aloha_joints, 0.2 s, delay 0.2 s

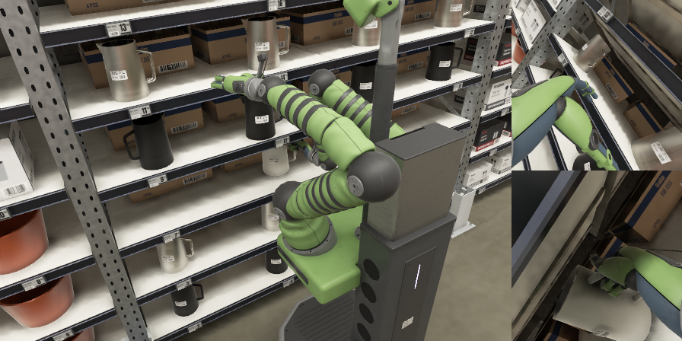R joints -37 63 -33 134 6 -93 99, 621 -55 924, 65 76 -4, 76 -65 0, 0, tips 55 104 109, 22 40 62, 5 39 63. L joints 13 -60 20 140 -19 17 101, 359 236 1378, 85 -49 -18, -50 -87 3, 118, tips 15 27 141, 23 -110 144, 6 -110 144. Torso joints 440. Camera -712 705 1732, 78 -36 -52, -46 -88 -8
[0.231, -1.041, 0.353, 2.439, -0.324, 0.298, 1.763, 1.00, 0.015, 0.027, 0.141, 0.023, -0.110, 0.144, 0.006, -0.110, 0.144, -0.649, 1.095, -0.579, 2.338, 0.098, -1.618, 1.730, 0.00, 0.055, 0.104, 0.109, 0.022, 0.040, 0.062, 0.005, 0.039, 0.063, 0.440]

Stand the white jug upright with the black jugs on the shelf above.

[0.231, -1.042, 0.353, 2.442, -0.324, 0.296, 1.763, 1.00, 0.015, 0.027, 0.141, 0.023, -0.110, 0.144, 0.006, -0.110, 0.144, -0.760, 1.070, -0.422, 2.430, 0.257, -1.605, 1.727, 0.00, 0.053, 0.105, 0.110, 0.022, 0.042, 0.061, 0.005, 0.041, 0.062, 0.441]
